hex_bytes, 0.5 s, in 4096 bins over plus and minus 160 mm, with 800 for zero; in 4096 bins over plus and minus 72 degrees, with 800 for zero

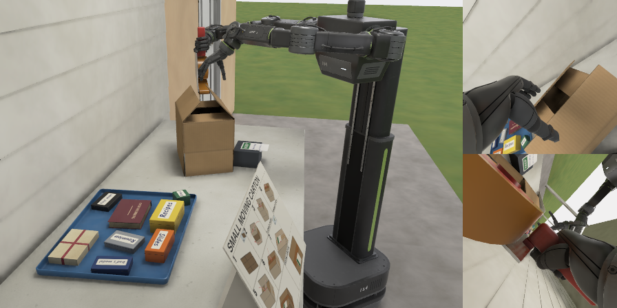R -175 307 1947, -80 7 -59, 60 16 -79, 0, tips 30 54 86, 16 27 65, 5 25 64, -7 22 63, -19 25 64. L -69 376 1648, 0 100 0, 100 0 3, 78, tips 12 6 104, 17 -84 105, 4 -85 105, -11 -85 102, -23 -82 89. Base. Camera 746, 1 40 92, 100 -1 0

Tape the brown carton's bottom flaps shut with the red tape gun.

8779F2AC77CB7D4809FFC7F380080080D80080D8008008008008008007FF80C80D6376C195D8078067F108A800800800800800800800800800800800800800800800800800800
